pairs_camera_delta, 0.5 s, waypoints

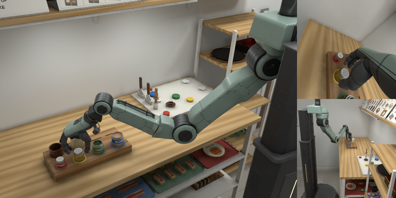R -301 213 1268, -2 83 56, -100 -5 5, 55, tips 19 18 149, 31 92 150, 8 93 150, -13 48 78. Base. Camera 928, 2 -86 -51

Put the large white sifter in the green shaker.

position x=+1 y=-7 z=-4 grip=+1 thumb thumb_x=+1 thumb_y=+0 thumb_z=+0 index index_x=+0 index_y=+2 index_z=+0 middle middle_x=+0 middle_y=+1 middle_z=+0 ring ring_x=+0 ring_y=+0 ring_z=+1 | base forward=+0 left=+0 turn_left=+0.0
